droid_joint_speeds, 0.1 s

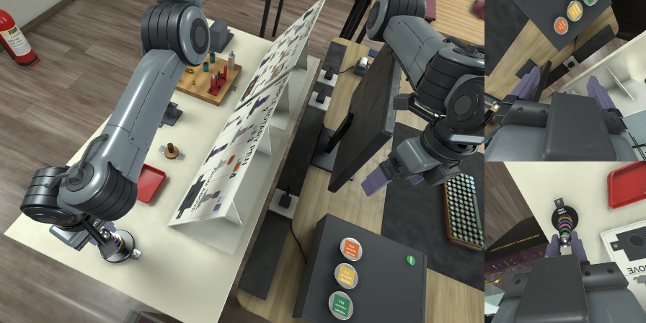R joints 39 8 41 47 70 -69 31, 480 -533 1003, 0 0 -100, -68 73 0, 24. L joints 35 -12 -20 74 7 -110 17, 573 32 1181, 0 0 -100, 0 -100 0, 94. Torso joints 706. Base. Camera 698 -355 1610, -46 23 -86, 28 95 11

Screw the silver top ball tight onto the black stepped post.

[0.00, 0.00, 0.00, 0.00, 0.00, 0.00, 0.00, 0.64, 0.00, 0.00, 0.00, 0.00, 0.00, 0.00, 0.00, 0.00, 0.000, 0.000, 0.000, 0.00]
